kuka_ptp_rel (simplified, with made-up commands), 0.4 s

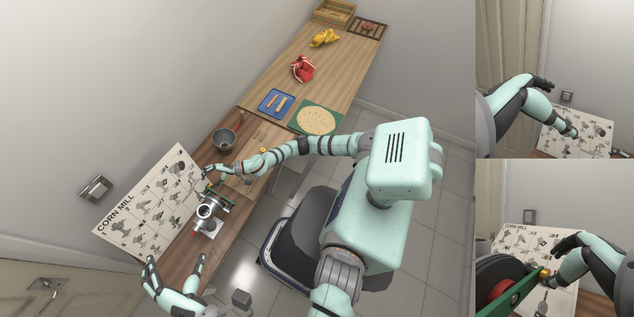R joints 53 13 -48 96 11 -51 102, 534 147 195, 33 76 -56, 86 0 51, 42, tips 4 9 104, 18 64 105, 3 64 105. L joints -13 87 72 114 116 -81 100, 371 416 516, 61 -61 -50, -77 -59 -22, 81, tips 13 10 103, 18 -89 104, 3 -89 105. Torso joints 295. Base. Camera 244 391 982, 27 -43 -86, -85 -53 0

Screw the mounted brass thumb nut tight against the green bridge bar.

R: PTP_REL {A1 -5.26, A2 -0.50, A3 -2.28, A4 1.12, A5 -6.45, A6 2.07, A7 1.54}
R: GRIP(36.8)
R: SET_thumb({thumb_x 0.3, thumb_y 0.9, thumb_z -0.2})
L: PTP_REL {A1 0.03, A2 0.58, A3 -0.87, A4 -0.45, A5 -0.45, A6 0.82, A7 -0.26}
